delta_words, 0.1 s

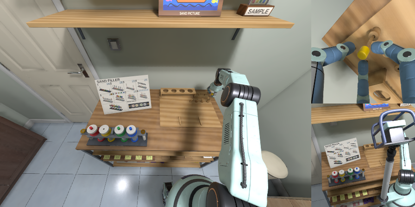R 504 646 658, 21 95 23, -93 27 -27, 29, tips 0 -23 146, 19 11 147, -19 11 147. Base. Head 0 50. Camera 768, 0 77 64, 100 0 0

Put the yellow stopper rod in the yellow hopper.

R right 0 close 6t500505500i495497500m505497500 B500500500 E499500
